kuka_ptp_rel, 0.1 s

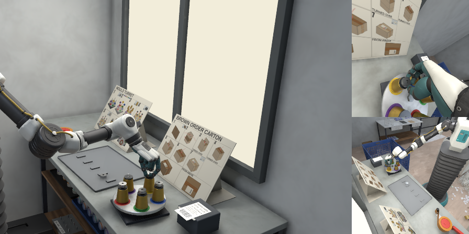R joints 7 47 75 10 -76 75, 385 -653 132, -1 0 -100, 17 -98 0, 10, tips 8 36 122, 24 66 125, 5 56 121, -10 43 56, -22 42 51. Torso joints 438. Base. Camera -825 -1287 827, 87 38 -31, 42 -90 7

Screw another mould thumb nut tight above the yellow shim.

PTP_REL {A1 0.44, A2 -0.36, A3 -0.28, A4 -0.57, A5 -0.71, A6 0.24}
GRIP(0.0)
